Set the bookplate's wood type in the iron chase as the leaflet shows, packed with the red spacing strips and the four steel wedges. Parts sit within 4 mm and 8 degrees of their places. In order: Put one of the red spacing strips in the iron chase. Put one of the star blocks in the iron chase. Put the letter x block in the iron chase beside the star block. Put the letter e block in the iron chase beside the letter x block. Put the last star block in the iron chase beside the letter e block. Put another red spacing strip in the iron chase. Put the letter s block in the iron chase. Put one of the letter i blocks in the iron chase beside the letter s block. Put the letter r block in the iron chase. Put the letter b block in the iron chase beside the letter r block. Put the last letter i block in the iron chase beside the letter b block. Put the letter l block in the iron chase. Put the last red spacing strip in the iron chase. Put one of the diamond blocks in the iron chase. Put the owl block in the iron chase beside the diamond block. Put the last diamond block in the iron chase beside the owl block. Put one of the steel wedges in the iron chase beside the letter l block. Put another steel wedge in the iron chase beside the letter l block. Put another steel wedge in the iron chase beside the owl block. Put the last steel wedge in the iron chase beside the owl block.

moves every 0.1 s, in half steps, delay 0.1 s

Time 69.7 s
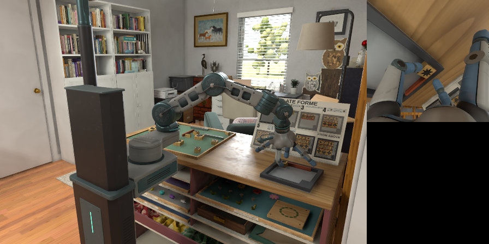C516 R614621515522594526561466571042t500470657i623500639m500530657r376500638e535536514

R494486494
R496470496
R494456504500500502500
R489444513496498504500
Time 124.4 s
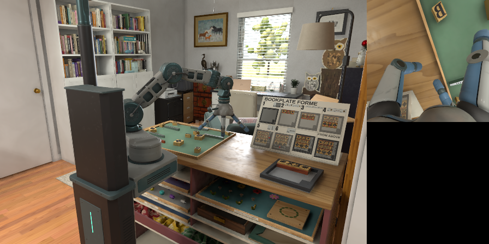C516 R552607577501600500512500599045t500468658i624500638m500532658r376500638e487527552

R433500623500450502500
R431502623500450500500e469512548
R431504623502450500500e471520549
R431510621502452500500e479522553
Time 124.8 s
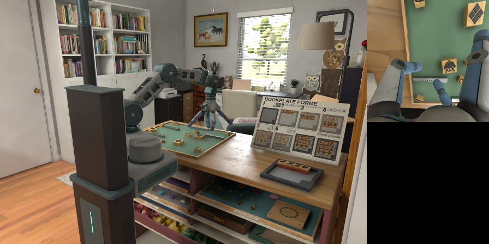C516 R538607603500600499475501597045t500468658i624500638m500532658r376500638e480528562

R438518615502454500500e483522553
R447524597500460500500e485526549
R456526578500468500500e490524542
R471522553502478500500e497518528
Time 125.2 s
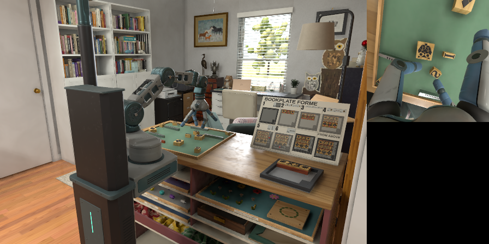C516 R525611626500600499446501584045t500468658i624500638m500532658r376500638e476533573

R482516531502486500500e497512516
R491508514e498506506
R498502506
hold
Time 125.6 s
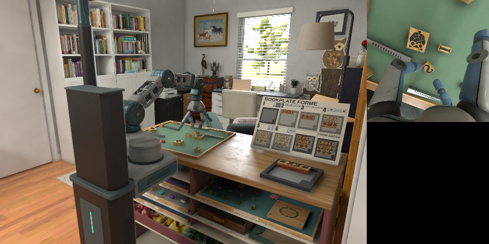C516 R521614632500600500439500579045t500468658i624500638m500532658r376500638e475536578

hold
hold
hold
R500500498
hold
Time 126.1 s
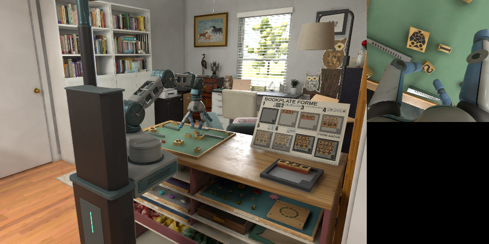C516 R521614632500600500439500579045t500468658i624500638m500532658r376500638e475536578

hold
hold
R500518500
R500536500
R500540498
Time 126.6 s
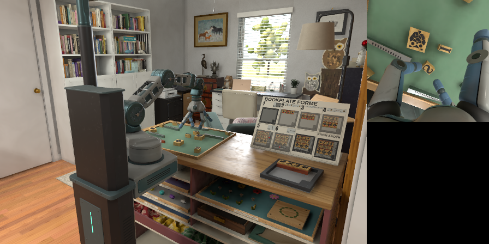C516 R521615632500600500439500579045t500468658i624500638m500532658r376500638e475536578

R500532498
R500522500
R500516500t500506500m500494500
hold
